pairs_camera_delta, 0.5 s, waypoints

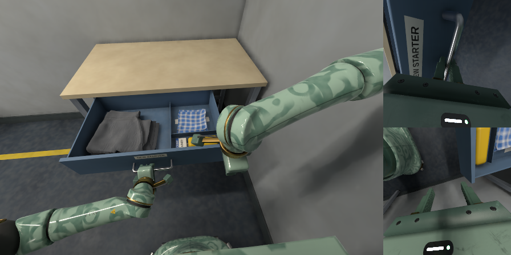R 109 101 446, 8 49 87, -9 -87 49, 65. L -168 174 623, -8 -20 98, 7 98 21, 12. Base. Head -6 52. Camera 1282, 0 -62 -78

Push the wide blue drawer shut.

R: position x=+0 y=-1 z=+1 rotation rx=-0.1 ry=+0.0 rz=+0.0 | L: position x=-1 y=-3 z=+4 rotation rx=+0.0 ry=-0.1 rz=+0.2 grip=-12 | base forward=+22 left=+0 turn_left=+0.0
